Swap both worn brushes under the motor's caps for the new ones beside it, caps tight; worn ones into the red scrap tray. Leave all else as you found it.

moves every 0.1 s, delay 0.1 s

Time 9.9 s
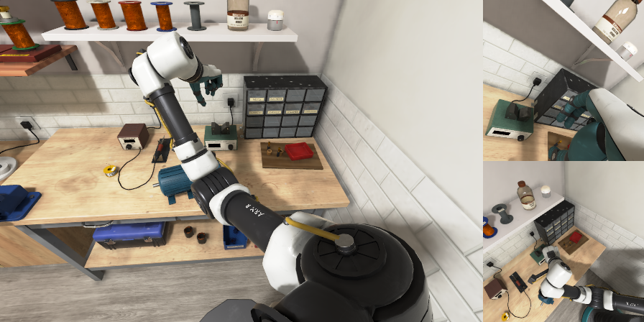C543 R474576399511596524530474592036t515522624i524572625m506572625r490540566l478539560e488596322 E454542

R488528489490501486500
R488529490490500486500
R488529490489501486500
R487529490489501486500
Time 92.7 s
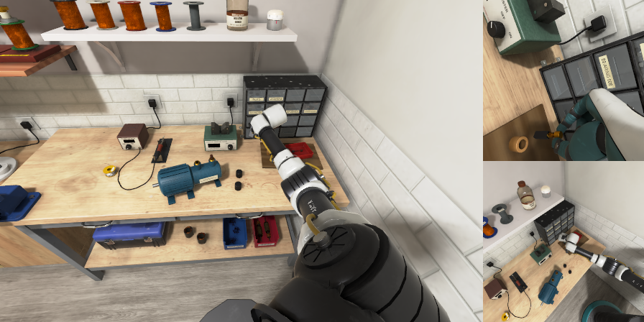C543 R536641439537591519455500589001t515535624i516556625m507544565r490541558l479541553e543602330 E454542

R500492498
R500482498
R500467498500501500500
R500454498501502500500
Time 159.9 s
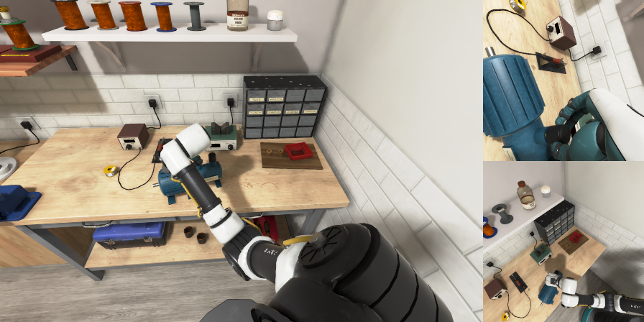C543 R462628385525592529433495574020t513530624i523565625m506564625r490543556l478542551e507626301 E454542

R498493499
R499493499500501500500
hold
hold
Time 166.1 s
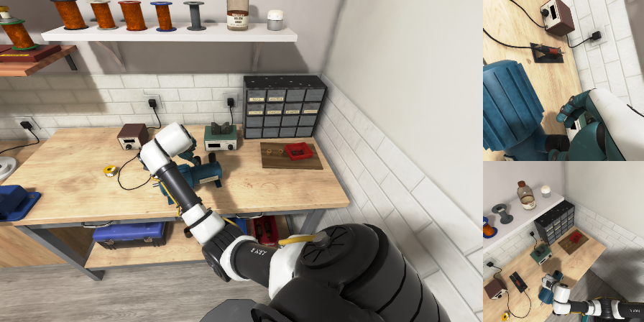C543 R458627384534591525441500581037t514520624i524572625m506572625r490540566l479539560e495623298 E454542

R537499517
R525498527
R501499520
R476498501
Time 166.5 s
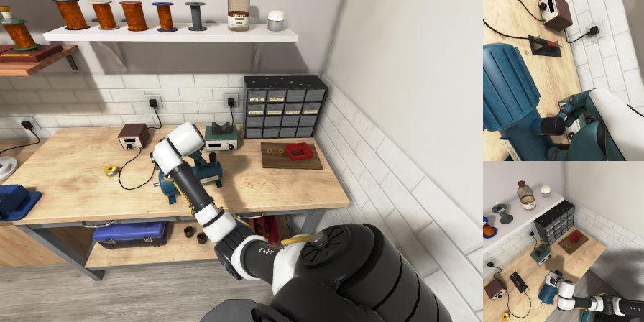C543 R467627387534590525441500581037t515521624i524573625m506573625r490540566l479539560e503625302 E454542

R467497483
R478498472
R496498474
R523499495
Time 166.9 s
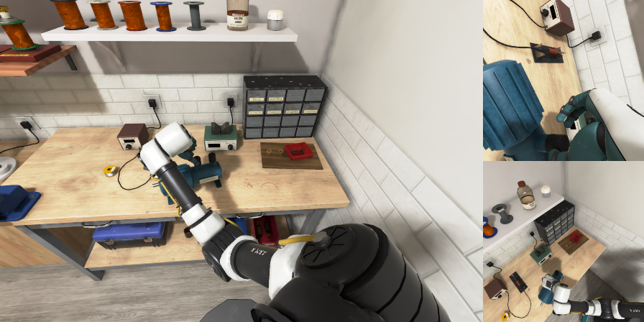C543 R458627384534591525441500581037t514520624i524572625m506572625r490540566l479539560e495623298 E454542

R537499517
R525498527
R501499521
R476498501
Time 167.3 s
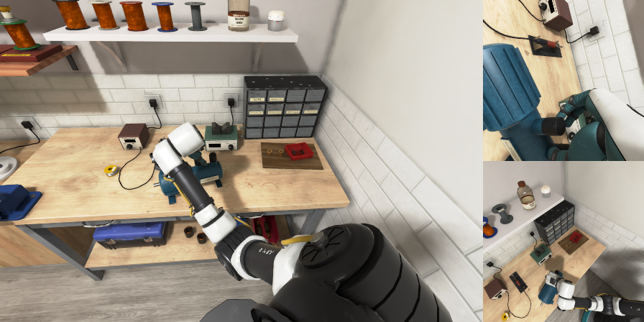C543 R467627387534590525441500581037t515521624i524573625m506573625r490540566l479539560e503625301 E454542

R467497485
R484497483
R504497492
R515498500
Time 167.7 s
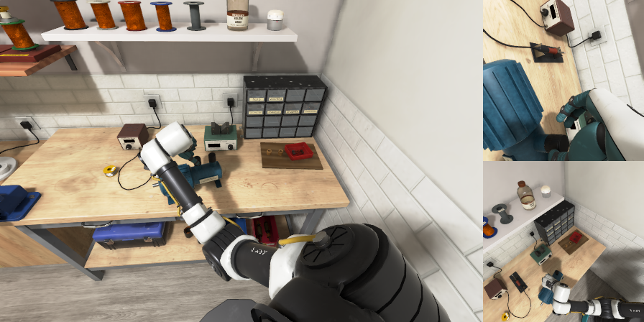C543 R458627385534591525441500581038t514520624i524572625m506572625r490540566l479539560e495622299 E454542

R510499501
hold
hold
hold
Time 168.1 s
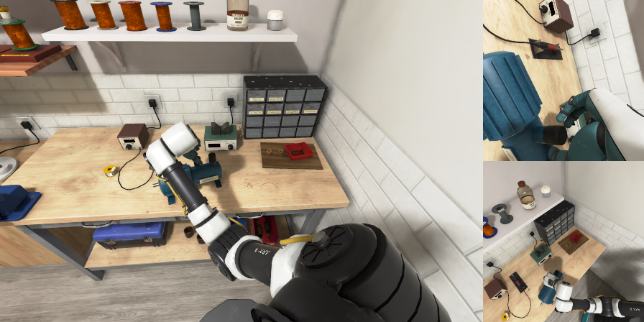C543 R462627385534591525441500581036t515521624i524572625m506572625r490540566l479539560e498624299 E454542

hold
R500499498503500497500
R500500498505500494500
R499502497507500490500
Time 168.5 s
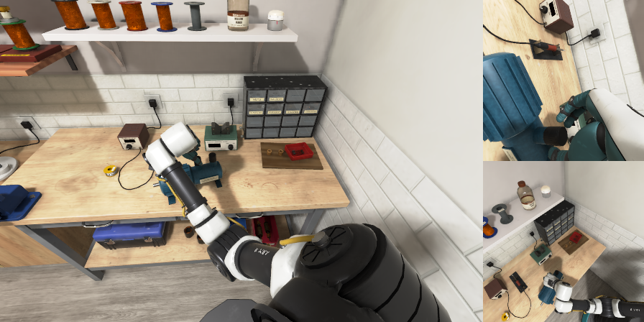C543 R462627385535590526442500581036t515521624i524572625m506572625r490540566l479539560e498624299 E454542

R498501497508500488500
R498502497508500488500
R499501497508500490500
R500501498507500492500
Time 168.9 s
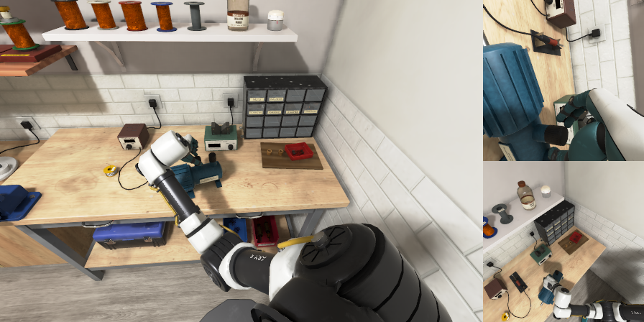C543 R462628385547582534441500581036t515521624i524572625m506572625r490540566l479539560e495624294 E454542

R499501497505500493500
hold
hold
R500498499
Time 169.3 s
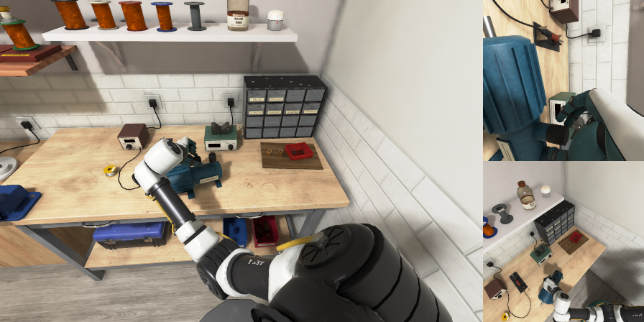C543 R462629385554574539442500581036t515521624i524572625m506572625r490540566l479539560e493625291 E454542

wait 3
R500498499501500500500
hold
hold
R501498499
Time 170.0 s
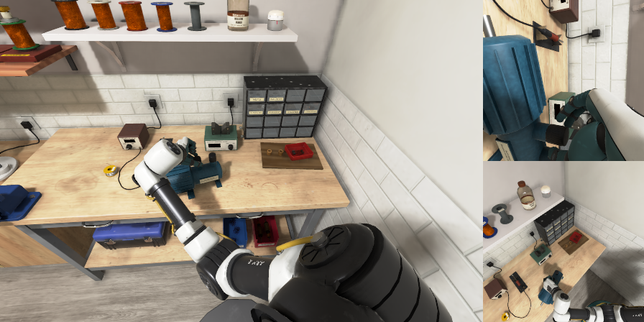C543 R462629385554574540442500581036t515521624i524572625m506572625r490540566l479539560e493625291 E454542

hold
hold
R500499498t500505500i500495500m500495500
R500500498
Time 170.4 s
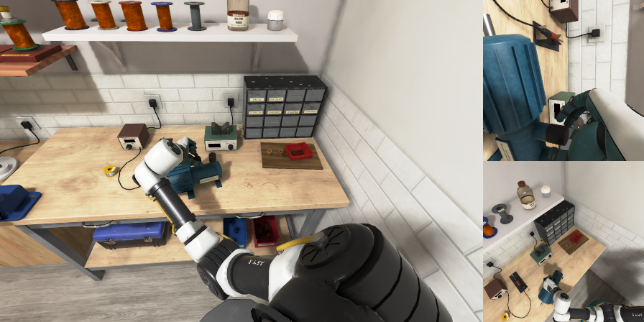C543 R462629385554574540442500581036t515521624i524572625m506572625r490540566l479539560e493625291 E454542

Rt500504500i500495500m500495500
Rt500504500i500495500m500495500
Rt500504500i500495500m500495500
Rt500504500i499500500m500499500
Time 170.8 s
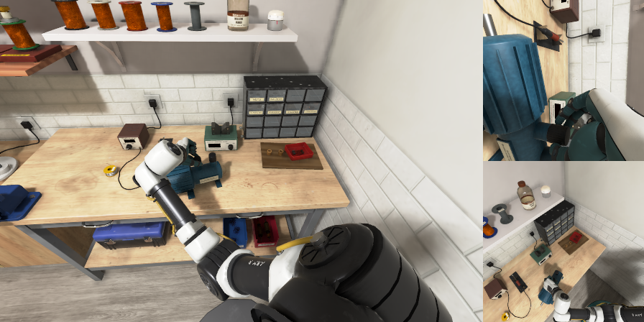C543 R462629385554574540442500581024t515527624i524566626m506566626r490540566l479539560e494625291 E454542

Rt501508498i499495499m500496498
Rt503525491i498487496m499488494r500500498l500500498
Rt505539481i497479492m499480490r500500497l501500497
Rt505541479i497477491m499479490
Rt505541478i497476490m499478489r500500497l501501497
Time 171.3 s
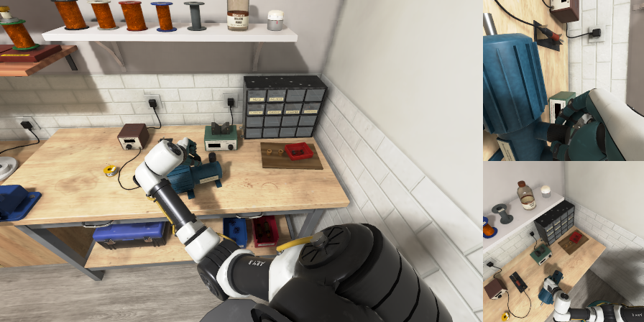C543 R462629385554574539442500581020t515530624i523565625m506564625r490540563l479539557e494625291 E454542

Rt505538481i497477491m499480490r500500497
R498498499500504500500t505539480m498479490l500500498
R498498499500509500500t505541478i495476490m497478489r500501497l500500498
R498498499500512500500l500500498
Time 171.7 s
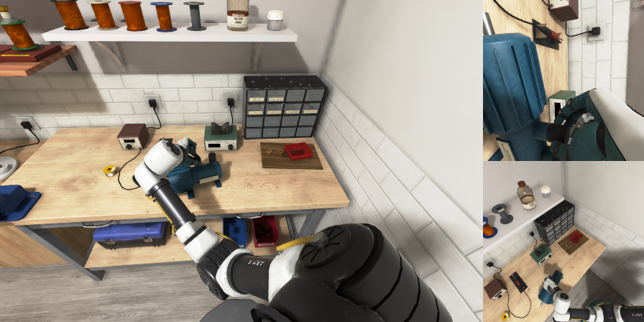C543 R462629385555574538444499583019t515530624i525565625m506563625r490540560l479540554e493625291 E454542

R498498500500513500500t506539481i496478492m500481491r500501497l500501498
R499497501500513500500t507539480i498477491l500501498
R499497501500513500500t507541478i498476490m501480489r500501498
R499497501501513500500t507542478m501480490l500501499
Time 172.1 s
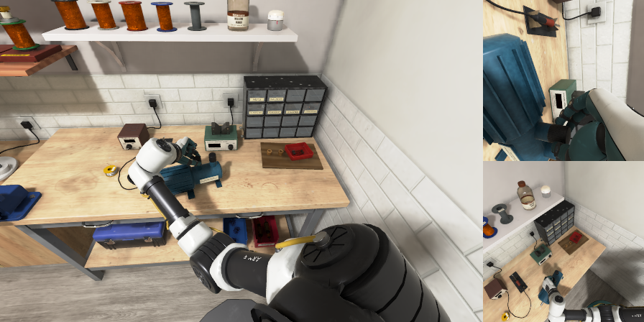C543 R462630385561574528459500591019t514530624i522564625m503562625r490541557l478541552e490622293 E454542

R499497501501513499500r500501499
R500496501501513499500
R500496501500513500500
R500495500501511500500
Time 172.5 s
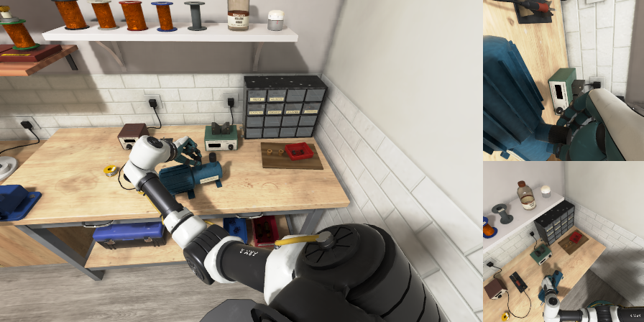C543 R462630385565574518474500596018t510529624i520563624m500561624r490542556l478542551e486618296 E454542

R501495500501508500500i500479492
R501496499501506499500
R501496499500505500500
R501496499500505500500
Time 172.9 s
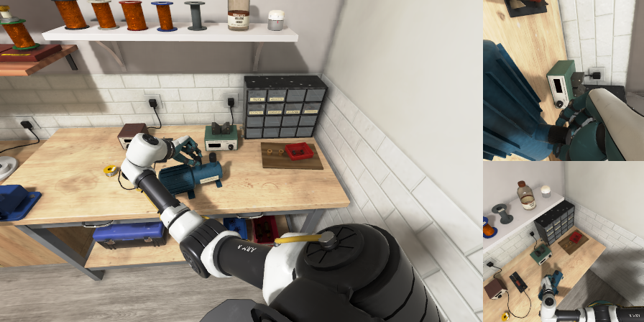C543 R462630385566574512483500599018t511529624i522563624m500561624r490542556l478542551e484615298 E454542

R501496499500505500500
R501496499500505499500
R500496499500505499500
R500496499501505499500
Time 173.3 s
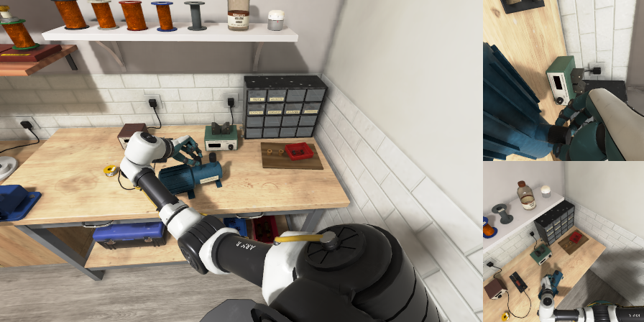C543 R462630385566574508488500599018t511529624i523563624m500561624r490542556l478542551e483614299 E454542

R500496499501505499500
R500498498500499500500t510544477
hold
hold
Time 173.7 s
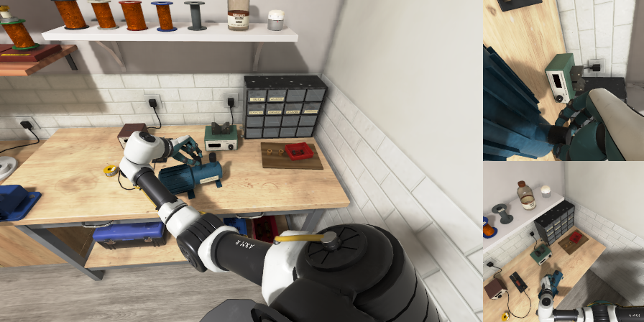C543 R462630385566575507489499599018t510529624i523562624m500560624r490542556l478542551e483613300 E454542

hold
hold
R500497499500506499500
R500497499500510499500i498479492m505481490
R501497499500509500500
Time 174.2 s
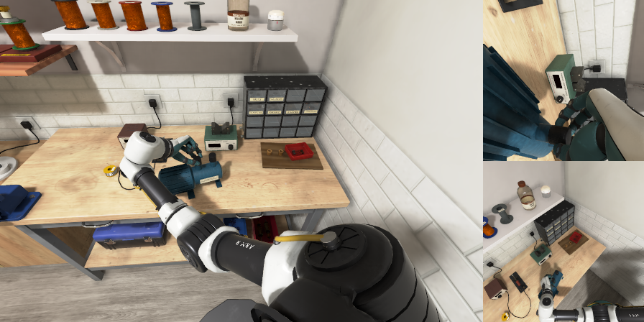C543 R462630386566575506492500600018t510529624i523562624m500560624r490542556l478542551e483613300 E454542

hold
hold
R500498498t511544476i494479491
hold
Rt506525491i497489496m504488494
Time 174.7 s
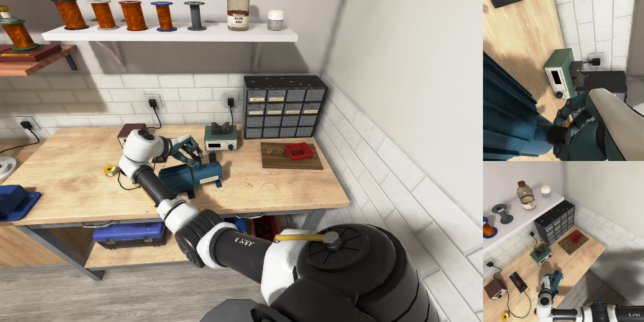C543 R462630386566575503497499600017t510529624i525561624m500560624r490542556l478542551e482611302 E454542

Rt501500500i501499500m500499500
Rt501498500i502502500m499502500
Rt500497500i502504501m498504500
Rt502491499i501511501m499511500r500499502l500499501
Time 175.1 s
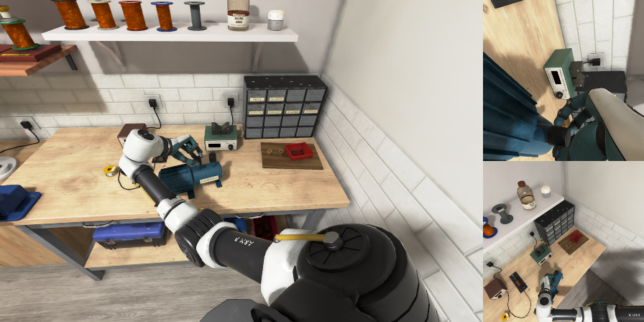C543 R462630386566575502497499600022t510526624i526563624m499562624r490542556l478542551e482611302 E454542

Rt503489500i500516501m502515501r500497503l500500503
Rt504493500i498511500m505510501r500499506l500499503
Rt503499500i498503500m506504500r500499504l501498506
Rt502501500i498498500m505500500r500500503
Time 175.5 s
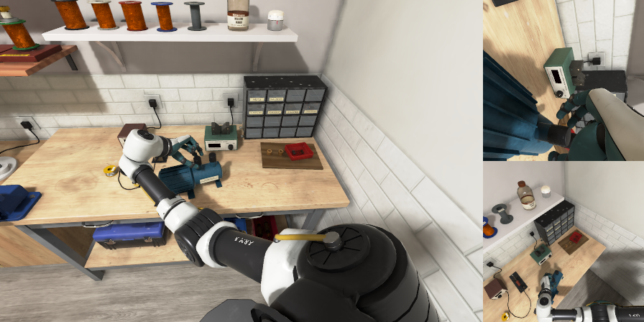C543 R462630386567575502498500600046t514516624i525578625m502576625r490540561l478541554e481610302 E454542

Rm503500500r500500502l500500503
R500492498r500500502l500500502
R500481498t500501500r500500502
R500469497500500502500r500500502
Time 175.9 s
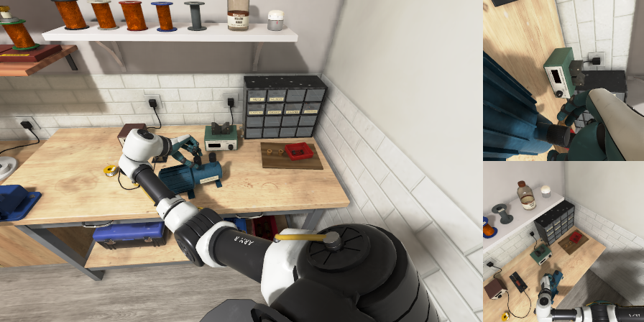C543 R462629385567575502498500600043t515517624i524575625m506576625r490540564l478540559e481610302 E454542

R502461494500500506500r500500502
R504463489499500510500
R505469486499500514500
R506477485499500515500
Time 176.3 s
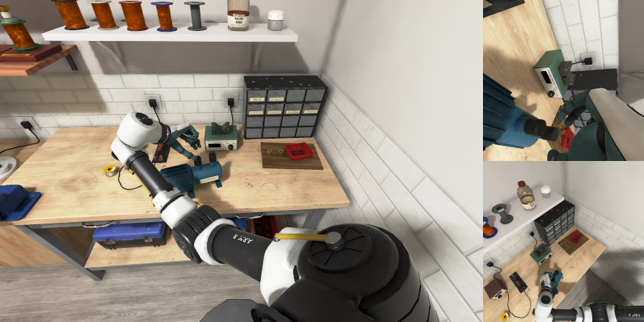C543 R463616383560580501498500600043t515518624i524575625m506576625r490540566l478539559e480609303 E454542

R505482487500500513500
R504486490500500510500
R503489492500501507500
R502493494499500505500
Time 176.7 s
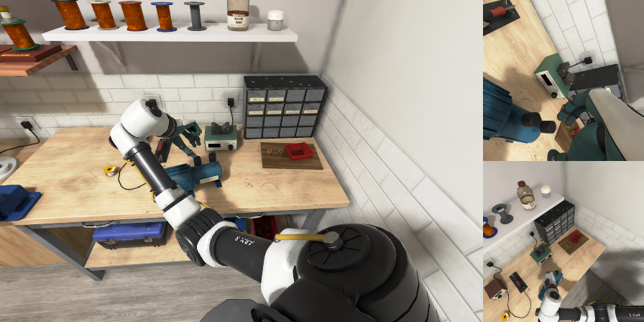C543 R464610379546589501497500600043t515518624i524575625m506576625r490540566l478539559e482611303 E454542

hold
R500497498500500501500
R500498499
hold
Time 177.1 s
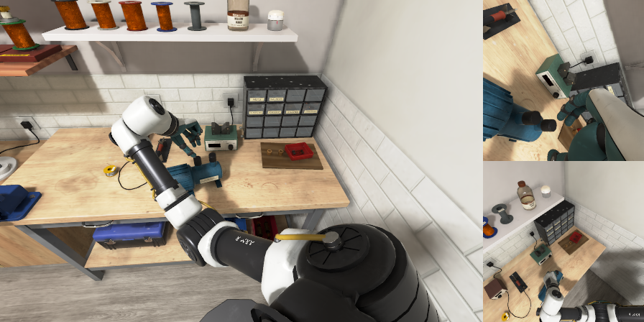C543 R464610378543590500498501600043t515518624i524575625m506576625r490540566l478539559e482611303 E454542

hold
hold
hold
hold
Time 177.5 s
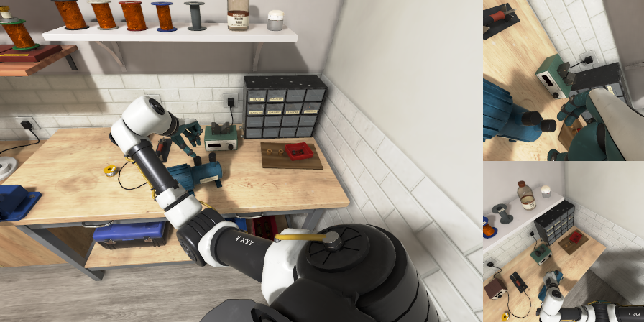C543 R464610378543590501498500600043t515518624i524575625m506576625r490540566l478539559e482611303 E454542

hold
hold
hold
hold
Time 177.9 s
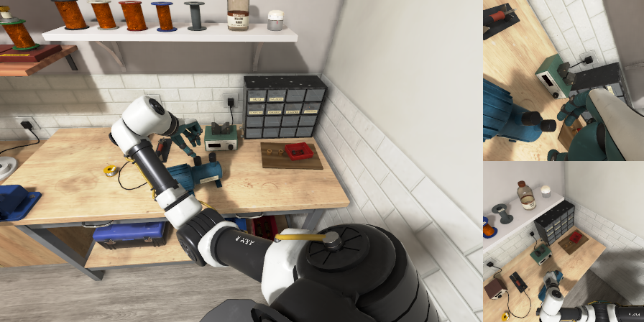C543 R464610378543590501498500600043t515518624i524575625m506576625r490540566l478539559e482611303 E454542

done
